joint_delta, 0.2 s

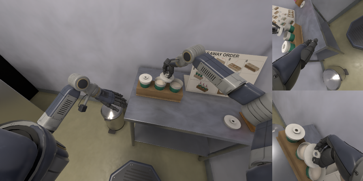R joints 22 81 -78 63 69 -60 11, 658 -64 187, 0 0 -100, 87 50 0, 25, tips 14 25 124, 22 64 126, 4 65 126, -12 58 121, -28 60 109. L joints 76 46 -77 109 67 -90 -56, 405 251 101, 11 22 -97, -25 95 19, 29, tips 56 -104 74, 27 -143 97, 5 -153 101, -18 -145 97, -40 -123 85. Torso joints 592. Base. Camera 109 17 649, 63 14 -77, 21 -98 0

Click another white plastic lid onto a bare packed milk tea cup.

R465505496478508512497485t502514497i499492497m500495498r500500500l500501500 L499501501501501499501501t500500500i500500501m500501500r500501499l500500500 B500500500
